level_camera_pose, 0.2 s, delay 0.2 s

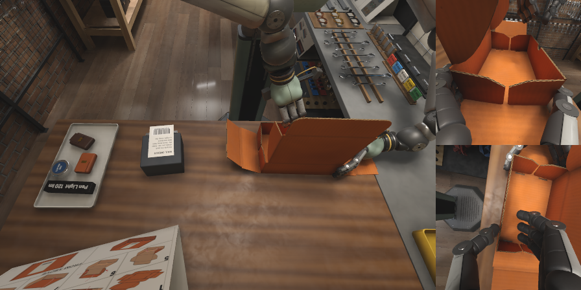R 222 480 402, 38 93 -4, 22 -13 -97, 30, tips 0 -24 145, 23 23 146, 0 23 147, -23 23 147. L 377 572 337, -97 25 0, 0 0 100, 126, tips 0 83 140, 23 -88 138, 0 -88 137, -23 -86 139. Base. Camera 612, 1 86 52, 100 -2 0
R556620351538593496522487403030t500500500i500500500m500500500r500500500 L594643334403525500500500600126t500500500i500500500m500500500r500500500 B500500500

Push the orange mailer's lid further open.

R557613347525594477560467427030i500501501 L594643335403525500500499600126t500478508i500511506m500501500r500530511
